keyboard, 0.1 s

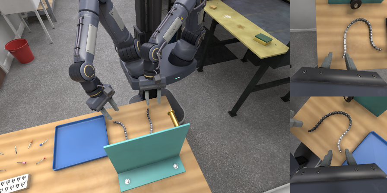R -157 599 404, 34 93 -17, -48 2 -88, 40. L 22 600 465, 5 93 -37, -99 0 -15, 40. Camera 674, -2 77 64, 100 3 0

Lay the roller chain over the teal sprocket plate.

R> f6 s1 k1 q1 L> a7 f5 s2 k1 e1 l1
